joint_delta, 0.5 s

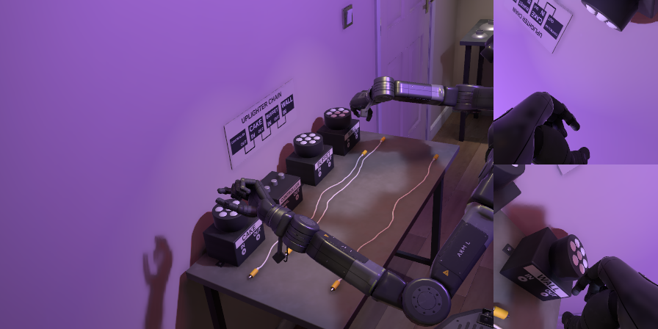R joints 70 42 -54 92 19 -90 35, 631 -346 156, 8 -46 -88, 97 -16 17, 15, tips 15 26 124, 15 67 125, 6 43 74, -10 40 66, -21 39 59. L joints 28 53 -4 91 -64 3 17, 639 497 311, 78 51 36, -53 85 -4, 15, tips 15 -26 124, 15 -68 125, 6 -43 75, -10 -40 66, -21 -39 60. Torso joints 216. Base. Camera -81 1257 962, 56 -68 -48, -81 -57 -14

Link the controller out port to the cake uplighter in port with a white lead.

R483425383430411478420500t500500500i499501500m500500500r500500500l500500500 L680650165566857205516499t500499500i500500500m500500500l500500500 B500500500
